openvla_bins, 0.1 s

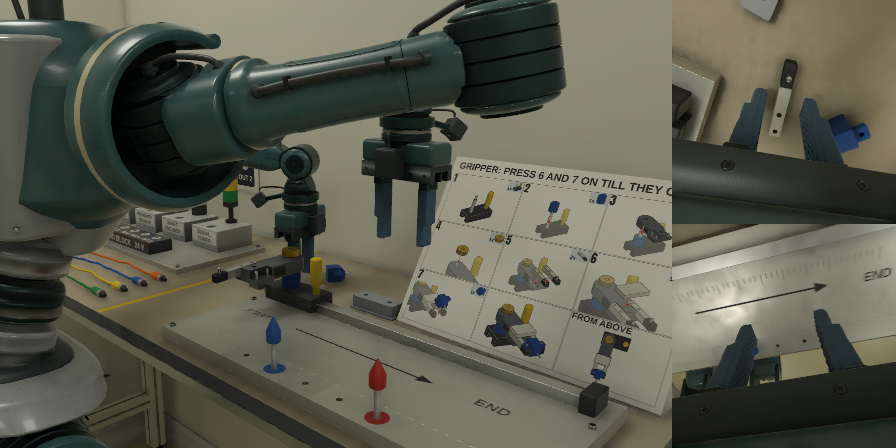R 89 11 839, -1 97 23, 73 16 -66, 55. L -66 88 1221, 0 97 24, 49 -21 85, 32. Base. Camera 388, 0 -97 -23

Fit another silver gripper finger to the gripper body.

128 128 128 128 128 128 126 128 134 130 128 128 128 75 128 128 128
